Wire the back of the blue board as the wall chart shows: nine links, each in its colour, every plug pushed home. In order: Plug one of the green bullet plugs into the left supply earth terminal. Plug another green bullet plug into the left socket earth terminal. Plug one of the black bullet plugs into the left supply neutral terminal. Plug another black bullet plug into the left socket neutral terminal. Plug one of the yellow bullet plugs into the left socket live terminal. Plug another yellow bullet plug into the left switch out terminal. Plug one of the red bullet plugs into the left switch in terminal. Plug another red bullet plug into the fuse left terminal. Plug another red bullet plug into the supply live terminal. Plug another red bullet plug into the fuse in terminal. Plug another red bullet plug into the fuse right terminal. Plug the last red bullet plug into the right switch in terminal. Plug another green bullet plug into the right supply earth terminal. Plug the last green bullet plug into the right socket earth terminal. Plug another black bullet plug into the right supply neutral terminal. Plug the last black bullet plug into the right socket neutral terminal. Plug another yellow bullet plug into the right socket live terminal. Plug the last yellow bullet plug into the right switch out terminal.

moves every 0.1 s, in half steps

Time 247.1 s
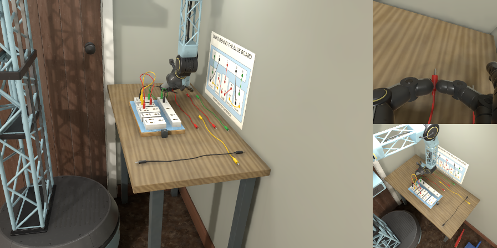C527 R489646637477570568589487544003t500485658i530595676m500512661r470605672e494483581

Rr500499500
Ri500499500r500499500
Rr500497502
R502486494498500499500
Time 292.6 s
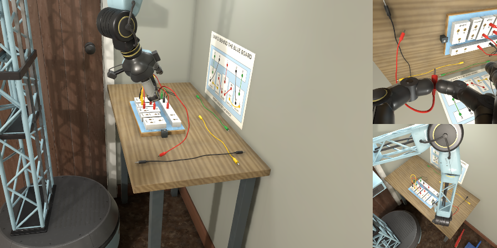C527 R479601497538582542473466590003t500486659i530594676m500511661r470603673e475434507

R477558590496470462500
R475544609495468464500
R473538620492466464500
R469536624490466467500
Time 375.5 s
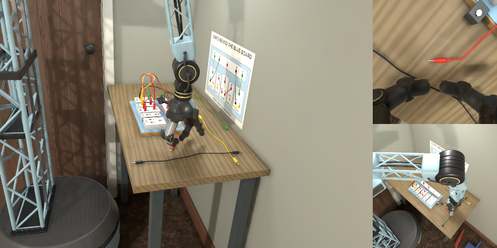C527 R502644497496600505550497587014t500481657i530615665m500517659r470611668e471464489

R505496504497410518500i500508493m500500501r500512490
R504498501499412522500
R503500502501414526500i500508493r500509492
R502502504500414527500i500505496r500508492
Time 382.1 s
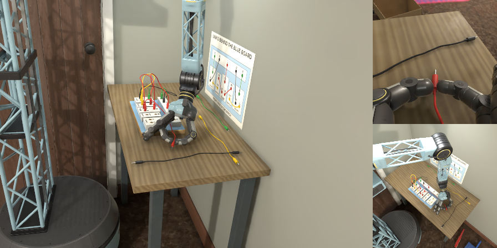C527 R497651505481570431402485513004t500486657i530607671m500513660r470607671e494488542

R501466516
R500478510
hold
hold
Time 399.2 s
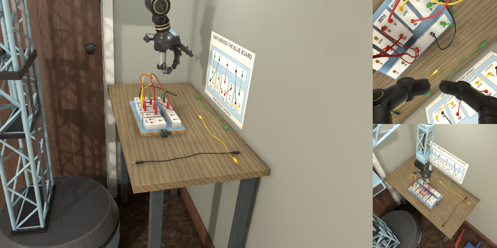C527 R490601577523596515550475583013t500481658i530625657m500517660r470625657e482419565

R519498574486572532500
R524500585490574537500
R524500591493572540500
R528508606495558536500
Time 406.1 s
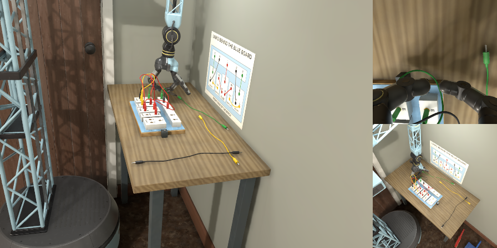C527 R478642618494600499598506517013t500481658i530625657m500517660r470625657e482456616

R512468517500546450500e465478556
R517474520498548443500
R520478520497548438500
R521484516508530446500
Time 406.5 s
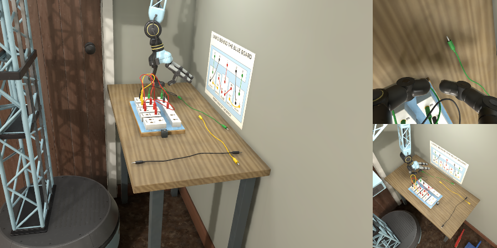C527 R483636622533594494593467482013t500481658i530625657m500517660r470625657e472455631

R519492512524502458500
R521496506532482467500e551550436
R518500503536474479500e553550420
R511502508534468488500
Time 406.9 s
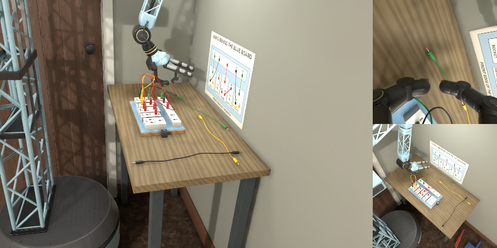C527 R487634624552585510584450479013t500481658i530625657m500517660r470625657e480464622

R512502507534466495500
R515502504533466500500
R514504501532466504500
R515504504530466507500
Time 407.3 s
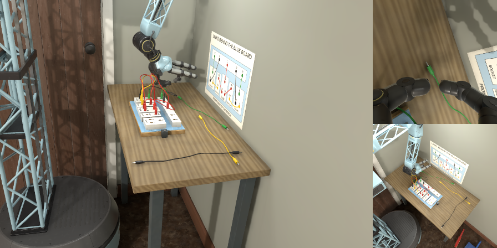C527 R490634627547576544587453489013t500481658i530625657m500517660r470625657e489469602

R518506506525468514500
R521508506521468518500
R522510507517470520500e515502434
R522516507510470523500e505502476
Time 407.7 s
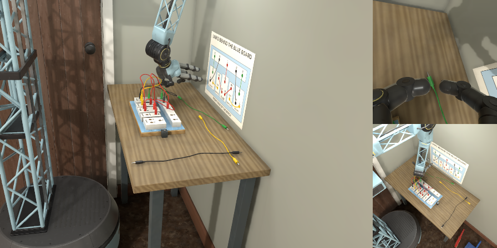C527 R494635629527572564593464502013t500481658i530625657m500517660r470625657e493470585

R523520510505470526500e498510513
R523534510505472526500e494530535
R524548508507472528500
R516556505505476524500e491574536
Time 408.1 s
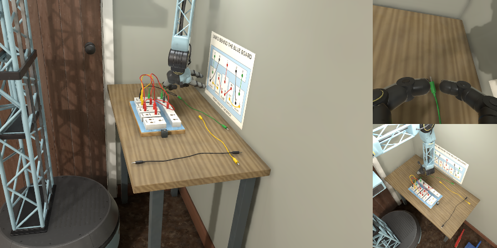C527 R497641631502572570596479518013t500481658i530625657m500517660r470625657e493477589

R510554497503486512500
R500540503
R500520500500500500500
hold
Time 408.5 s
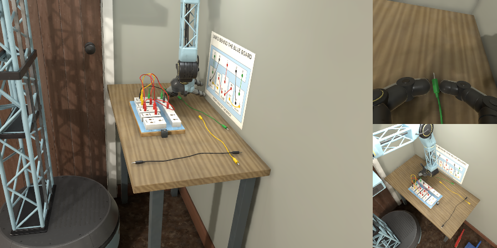C527 R498651632489570571595487527013t500481658i530625657m500517660r470625657e491487592

hold
hold
R500502500
R503506500
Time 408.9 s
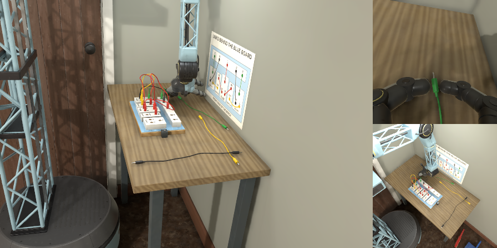C527 R499651632490570571596487527013t500481658i530625657m500517660r470625657e491487592

R504508501
R504510501
R503510500
R501510498
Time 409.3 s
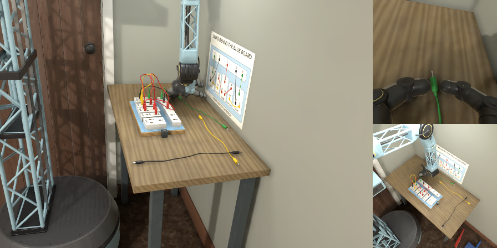C527 R499653632490570571595487527013t500481658i530625657m500517660r470625657e491490592

R501510498
R500510500
R500510500
R500510500
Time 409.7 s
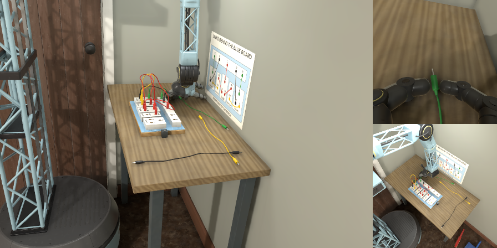C527 R500655632490570571595487527013t500481658i530625657m500517660r470625657e491492592

R500500500
hold
hold
hold
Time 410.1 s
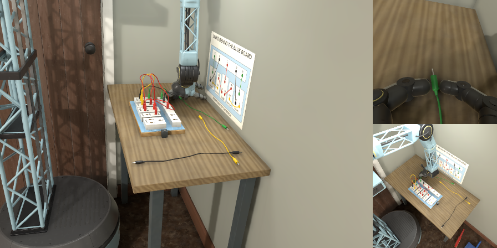C527 R500655632490570571596487527013t500481657i530625657m500517660r470625657e491492592

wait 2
Rt500501501m500499500
Rt500504501m500495500
Rt500505500
Rt500505500m500495500
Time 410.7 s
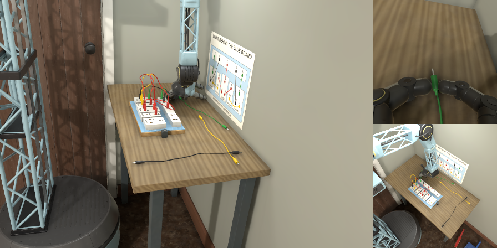C527 R499655632490570571596487527007t500483658i530625657m500514660r470625657e491492592

Rt500504500m500494500
Rt500500499m500498499
Rt500504496i500496504m500490494r500497503
Rt500509493i500493506m500483488r500493506
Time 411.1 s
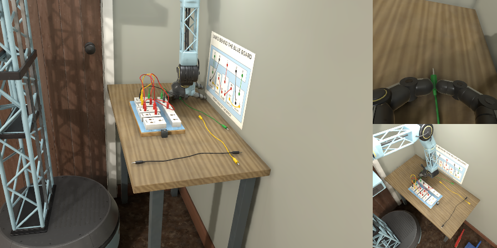C527 R500655632490570571596487527004t500485658i530625657m500512661r470625657e491492592

Rt500509494i500493506m500486491r500493506
Rt500506496i500492506m500490494r500492506
Rt500508495i500492506m500488493r500492506
Rt500509494i500492506m500486491r500492506
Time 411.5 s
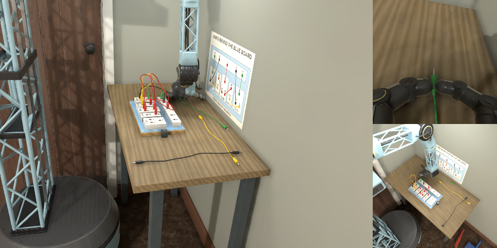C527 R500655632490570571595487527004t500484658i530615665m500511660r470618662e491492592

Rt500511493i500492505m500483490r500492506
R498496499t500512492i500492505m500481488
R498492499t500514491i500492505m500479486r500492506
R500484497t500515490i500492505r500492505
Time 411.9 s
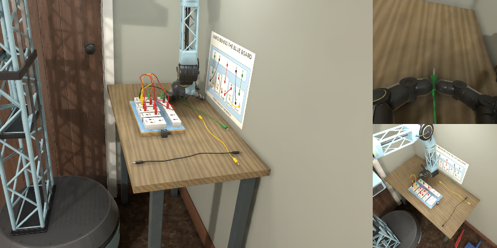C527 R500654632490570571595486527003t500484658i530605671m500511660r470613666e491491592

R502474494t500516489i500493504m500477485r500492505
R506466489t500516490i500496502m500478486r500492505
R504464485t500512492i500497501m500483490r500492505
R504474488t500509494i500496502m500488494r500492505
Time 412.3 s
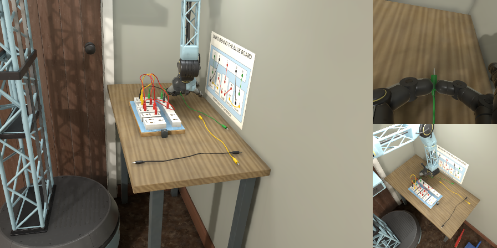C527 R500647630490570571596487526003t500485659i530599675m500511660r470604672e492484591

Rt500508495i500497501m500489495r500495503
Ri500497501r500498501
R500500500m500489494r500501499
Ri500499500
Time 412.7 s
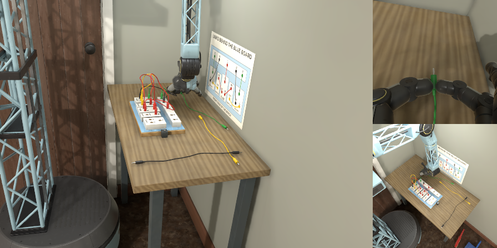C527 R500646629490570571596487527003t500485658i530595676m500511661r470599675e492483591

R500496500r500500499
R501474498494498501500r500498500
R501446498490494500500r500497501
R503418500484492501500t500509494m500488493r500496502
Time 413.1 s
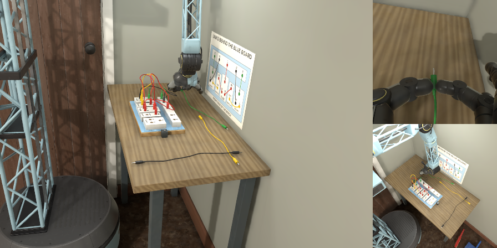C527 R501642628489572569595488528003t500485658i530594676m500511661r470598675e491476594

R501400498480492500500
R505388494478492499500t500510493m500485491r500498501
R506382492479490502500t500512493m500483490
R508380486479488502500t500513491m500481488
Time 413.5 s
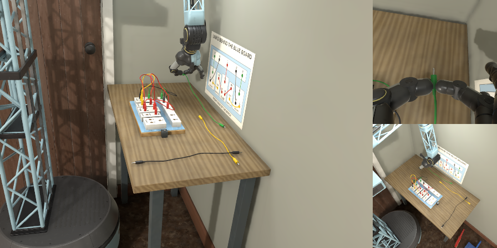C527 R502618627485582556593492535003t500485658i530594676m500511661r470595676e485449605

R509374482477486500500t500515490m500479486
R512368474476486499500t500516489m500477484
R515366466476486499500
R516370459476486499500
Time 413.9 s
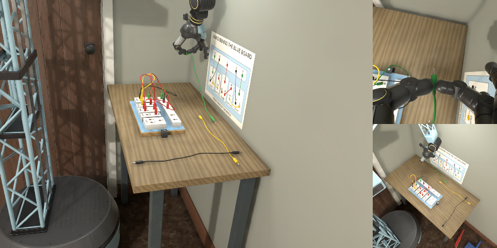C527 R504590620482590540589498545003t500485658i530594676m500511660r470595676e471423614

R518372456477486498500
R519374452477484498500
R522382441477484498500
R524396431477486498500
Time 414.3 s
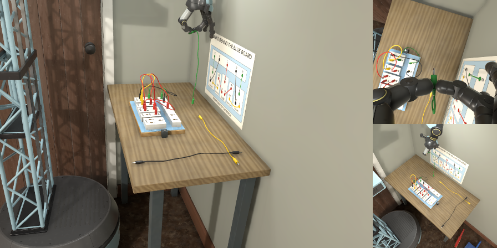C527 R508564609482596523584503554003t500485659i530594676m500511660r470595676e456405620

R528422423478488496500
R532446417481488496500e484482498
R533466412482490497500e502496491
R534480411482490497500e512504491
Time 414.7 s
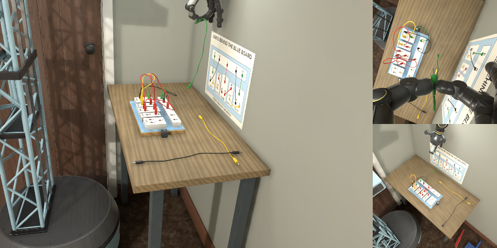C527 R515551591484598509580508560003t500485659i530594676m500511660r470595676e452400619

R535490406484490495500
R535496404485492494500
R536498399483492492500
R537496395482490491500e521516486
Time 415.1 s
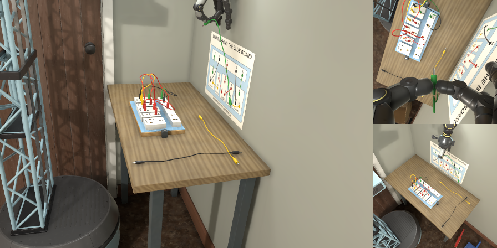C527 R521549573487599498577511563003t500485659i530594676m500511660r470595676e456403616

R532496391480490490500e520512480
R521496383478490489500
R501498378478488486500
R481500376475488484500e502488481
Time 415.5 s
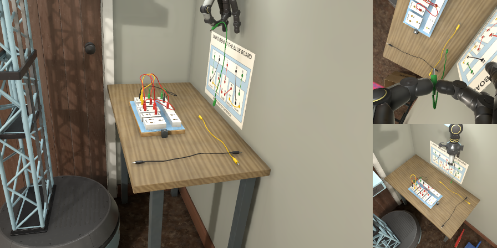C527 R527549545497598482572515568003t500485659i530594676m500511660r470595676e460404612

R458500376472488481500e494476478
R445508386472486481500e492474474
R449522412474488481500e502484471
R460536437478492483500e512492461
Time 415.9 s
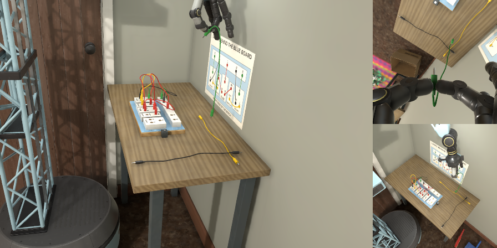C527 R518551521512593465568518572003t500485658i530594676m500511660r470595676e460400604

R466542449479492484500
R473560460481492486500
R481582476481492486500e550534427
R489600492482492484500e562564444
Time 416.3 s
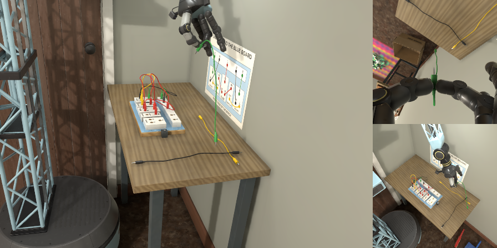C527 R513564512524585453566521572003t500485658i530594676m500511661r470595676e467402590

R494604511480492480500e567584468
R492600521478492476500e568600473
R487596528479494474500e566606469
R484588535482498474500e558608466
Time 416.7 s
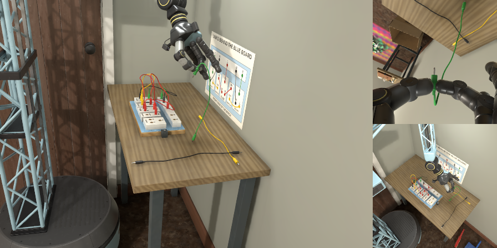C527 R512582514537574444565522572003t500485658i530594676m500511661r470595676e481422584

R480580543484500475500e548612486
R478578549486504475500e538618519
R472584567500518477500
R465594584513532480500
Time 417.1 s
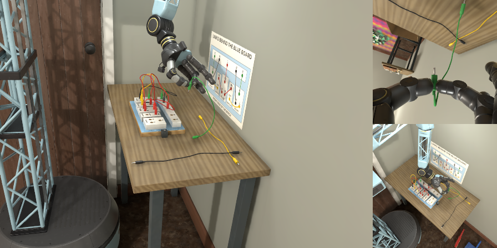C527 R507602526546561435574515566003t500485658i530594676m500511661r470595676e490445586

R460598587520536480500
R457598580522534481500
R461602566517528488500
R470600547509518492500
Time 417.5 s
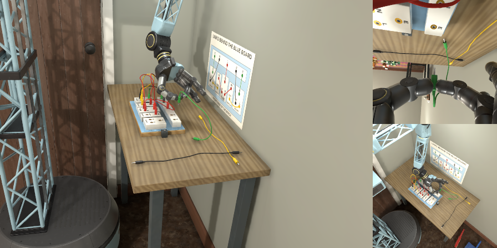C527 R498623542537564433589496546003t500485658i530594676m500511661r470595676e492464590

R482582527504508495500
R494556511
R499528502
hold
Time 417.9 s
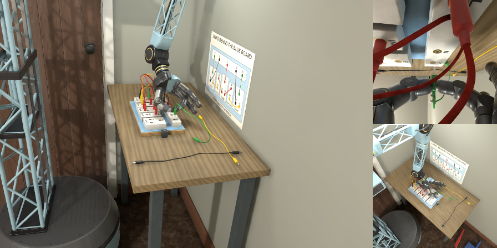C527 R496636546536564432590494542003t500485658i530594676m500511661r470595676e492478592

R500500500t500513491i500499501m500481489r500498500
Rt500510493i500496502m500487493r500496501
Rt500508494i500497501m500489495r500498501
Ri500499500
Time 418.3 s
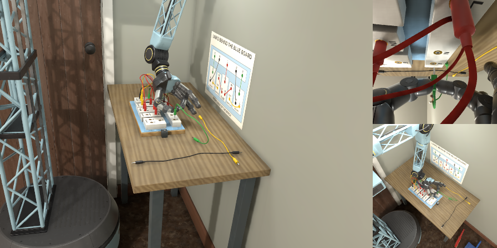C527 R496636546536564432590494543003t500485658i530593677m500511661r470592677e492478592

Ri500502499m500489494r500502500
hold
hold
hold
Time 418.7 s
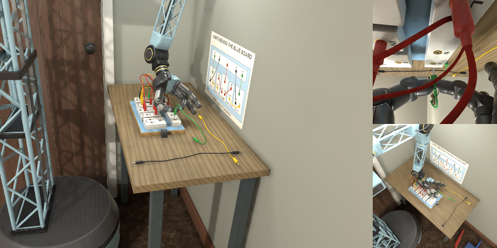C527 R496636546536564432590494543003t500486657i530593677m500512662r470594677e492478592

hold
hold
hold
hold
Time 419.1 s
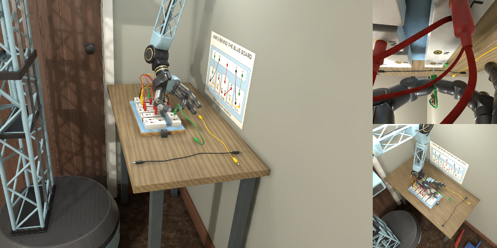C527 R496636546536564432590494543003t500486657i530593677m500512662r470594677e492478592

hold
hold
hold
R498504499497502498500
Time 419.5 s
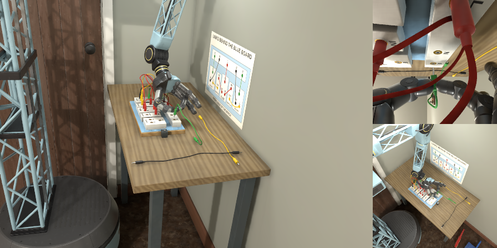C527 R496636546536564432590494543003t500486657i530593677m500512662r470594677e492478592

R498508499495502494500t500507496m500488492r500501499
R498506499494502495500
R500502500497500498500
R500504500
